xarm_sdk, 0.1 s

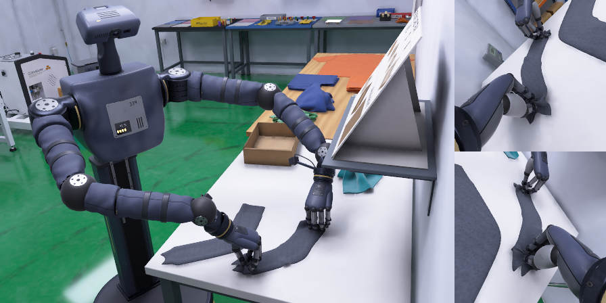R 620 68 817, 1 2 -100, 47 88 2, 0, tips 15 36 125, 22 49 125, 4 48 126, -13 47 122, -28 49 110. L 630 321 818, 2 -1 -100, -47 88 -2, 0, tips 15 -36 126, 22 -50 126, 4 -50 126, -12 -47 122, -28 -49 110. Base. Camera 1333 -475 1575, -74 52 -42, 60 79 -8
right.set_servo_cartesian([619.6, 68.1, 817.2, 178.6, 0.1, 152.1])
right.set_gripper_position(0)
right.move_thumb(14.9, 35.8, 125.4)
right.move_index(21.7, 49.1, 125.3)
right.move_middle(3.6, 47.8, 125.6)
right.move_ring(-12.9, 47.0, 121.5)
right.move_little(-27.8, 48.8, 109.6)
left.set_servo_cartesian([630.1, 320.8, 817.8, -178.9, 0.4, -152.3])
left.set_gripper_position(0)
left.move_thumb(14.7, -36.3, 125.5)
left.move_index(21.8, -50.2, 125.6)
left.move_middle(4.1, -50.4, 125.7)
left.move_ring(-12.3, -46.7, 121.9)
left.move_little(-27.5, -49.4, 109.6)
base.move(0.0, 0.0, 0.0)

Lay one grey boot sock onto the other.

right.set_servo_cartesian([624.0, 71.4, 829.3, 178.6, 0.0, 152.1])
right.move_thumb(15.7, 51.2, 120.7)
right.move_index(20.5, 41.5, 122.4)
right.move_middle(4.1, 43.8, 123.3)
right.move_ring(-12.8, 47.7, 122.0)
right.move_little(-27.8, 48.7, 109.6)
left.set_servo_cartesian([632.7, 316.4, 831.0, -178.9, 0.4, -152.3])
left.move_thumb(16.5, -52.2, 120.5)
left.move_index(20.4, -41.8, 122.8)
left.move_middle(3.8, -46.1, 123.8)
left.move_ring(-12.3, -46.6, 121.9)
left.move_little(-27.6, -49.3, 109.6)
